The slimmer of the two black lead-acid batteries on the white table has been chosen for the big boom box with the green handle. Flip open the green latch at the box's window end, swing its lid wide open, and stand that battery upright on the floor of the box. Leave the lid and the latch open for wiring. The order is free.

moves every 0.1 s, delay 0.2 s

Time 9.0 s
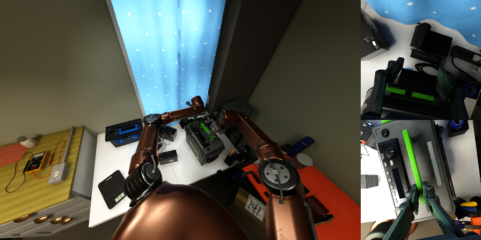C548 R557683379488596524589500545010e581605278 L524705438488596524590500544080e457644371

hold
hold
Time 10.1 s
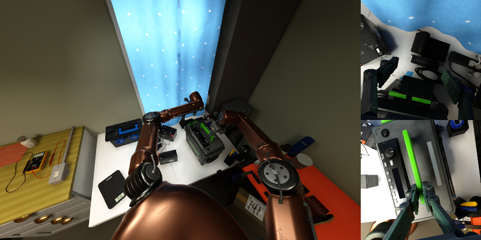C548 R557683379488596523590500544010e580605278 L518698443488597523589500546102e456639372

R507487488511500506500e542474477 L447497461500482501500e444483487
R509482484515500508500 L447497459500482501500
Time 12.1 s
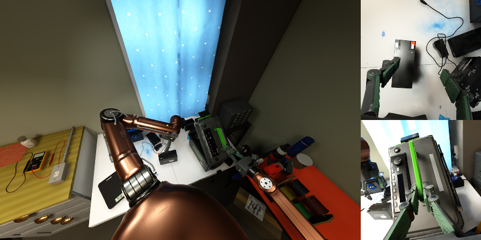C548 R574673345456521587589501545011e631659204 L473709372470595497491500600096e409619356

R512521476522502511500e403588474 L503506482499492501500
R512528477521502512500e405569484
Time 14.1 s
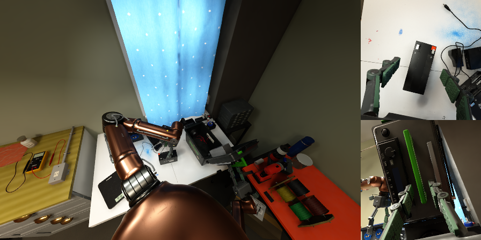C548 R584692323465440572590500544042e566710202 L474712361470595492474500597096e409624355

hold
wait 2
R503501495500499500507 L500506500
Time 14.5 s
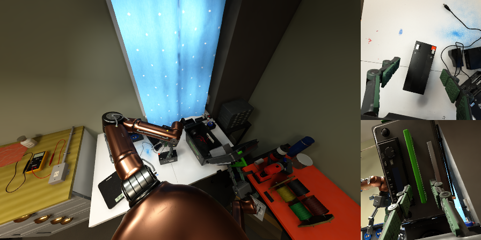C548 R584692323465440572590500544045e566710202 L474712361470595492474500597096e409624356

R506503489500499500518 L500513500
R510506482 L501524500500501500500
R511508477500500500524 L501531501500502500496
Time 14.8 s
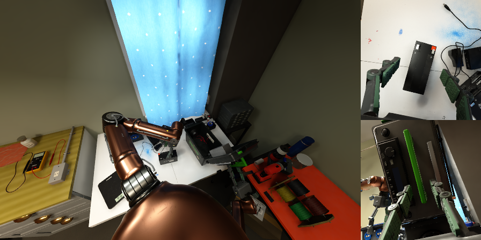C548 R585692323465440572590500544045e566710202 L474713361470595492474500597096e409624356

R513508474 L501537501
R512508474500500500513 L501538500500501500491
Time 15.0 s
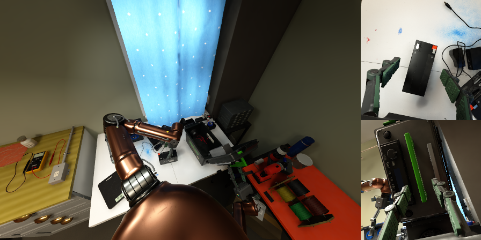C548 R586693320464440572589500545058e567710200 L475716361470595492475500597096e409628355

R511506478 L501534500
R508505484 L500528500501500499494
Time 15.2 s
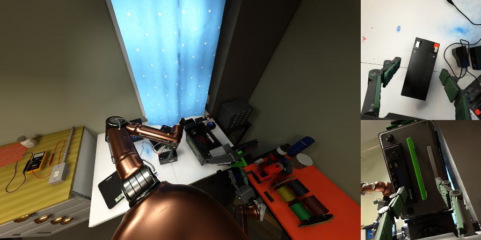C548 R588694316464440572589500545074e568711196 L475723361469595492476500597092e410634355

R505503490501500500500 L500521500
L500516499
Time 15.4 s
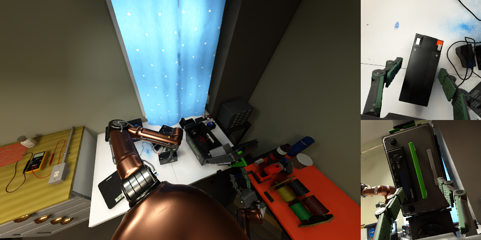C548 R590696312464440572590500544080e568711193 L475730361469595492476500597086e411639354

R500500499 L500510499
hold
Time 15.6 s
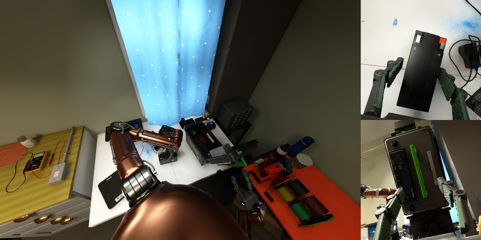C548 R592696309464440572590500545080e569711192 L475734361470595492476500597082e411642354

hold
L500499500500500500460
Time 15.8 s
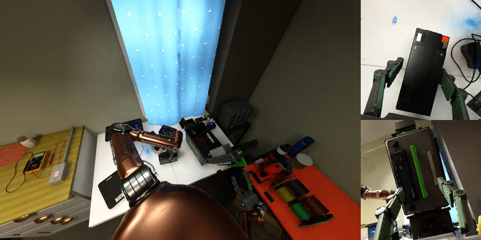C548 R592697309465440572590500544080e569711192 L475736361470595493476500597082e411644353

L500499500500500500460
L500499500500500500460
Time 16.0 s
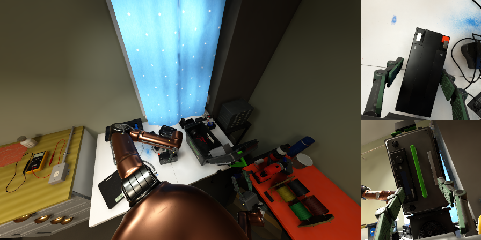C548 R592697309464440571590500544080e569711192 L475736361470595493476500597082e411644353

L500500500500500500460
L500500500500500500460
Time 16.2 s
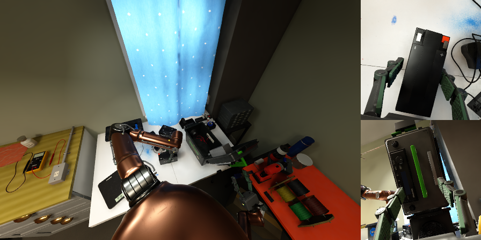C548 R592697309464440571590500544080e569711192 L475736361470595493476500597079e411644353

L501500498499500500460
L501500498499500500490
